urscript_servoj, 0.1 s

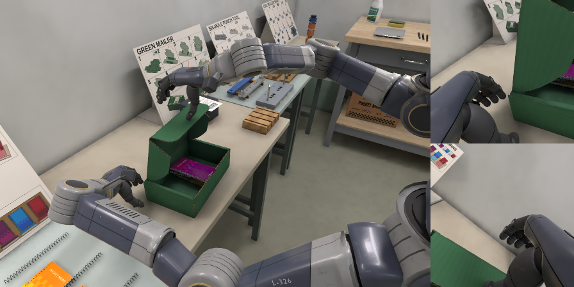R joints 14 98 -77 82 44 -76 64, 631 14 1049, 37 3 -93, 92 10 37, 69, tips 15 6 124, 21 89 125, 4 90 125, -12 90 121, -28 91 108. L joints 22 67 -30 32 81 -81 -44, 660 161 853, -18 -46 -87, -72 67 -20, 56, tips 15 -12 125, 21 -83 125, 4 -84 125, -12 -85 122, -27 -87 109. Torso joints 475. Base. Camera 211 515 1402, 42 -69 -59, -86 -52 0
servoj([0.2403, 1.7104, -1.3472, 1.4281, 0.7621, -1.3281, 1.1140]) # right
rq_move(72) # right
set_thumb([0.015, 0.006, 0.124]) # right
set_index([0.021, 0.089, 0.125]) # right
set_middle([0.004, 0.090, 0.125]) # right
set_ring([-0.012, 0.090, 0.121]) # right
set_little([-0.028, 0.091, 0.108]) # right
servoj([0.3764, 1.1686, -0.5318, 0.5613, 1.4181, -1.4150, -0.7651]) # left
rq_move(105) # left
set_thumb([0.015, -0.012, 0.125]) # left
set_index([0.021, -0.083, 0.125]) # left
set_middle([0.004, -0.084, 0.125]) # left
set_ring([-0.012, -0.085, 0.122]) # left
set_little([-0.027, -0.087, 0.109]) # left
set_torso([0.475])
set_base([0.000, 0.000, 0.0000])

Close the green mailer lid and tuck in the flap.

servoj([0.2573, 1.6906, -1.3446, 1.4815, 0.7721, -1.3624, 1.1347]) # right
rq_move(67) # right
set_thumb([0.015, 0.004, 0.124]) # right
set_index([0.021, 0.090, 0.125]) # right
set_little([-0.028, 0.092, 0.109]) # right
servoj([0.3345, 1.2283, -0.5559, 0.5035, 1.3935, -1.4185, -0.8867]) # left
rq_move(96) # left
set_thumb([0.015, -0.009, 0.125]) # left
set_index([0.021, -0.084, 0.125]) # left
set_ring([-0.013, -0.085, 0.122]) # left
set_little([-0.027, -0.088, 0.109]) # left
set_base([0.000, 0.000, 0.0001])
